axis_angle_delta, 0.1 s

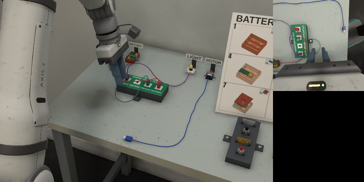R 553 -156 101, -13 -21 -97, -92 38 4, 22. Camera -281 -212 680, 80 1 -60, 0 -100 -1

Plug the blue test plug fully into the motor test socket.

position: -3.8 -0.9 -0.2; rotation: 0.94 -0.35 0.01 14.0
